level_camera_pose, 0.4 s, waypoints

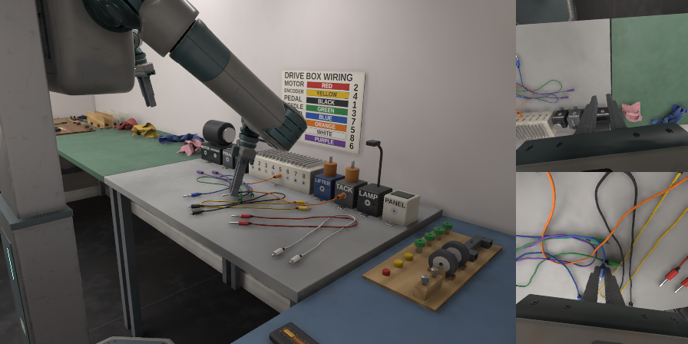R -81 431 1235, -27 96 -5, 20 1 -98, 13. L -450 169 1599, 16 97 17, -72 0 69, 22. Base. Camera 460, 0 28 96, 100 0 0
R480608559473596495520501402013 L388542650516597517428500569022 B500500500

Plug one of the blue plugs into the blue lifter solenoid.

R497594557471593476563500422007
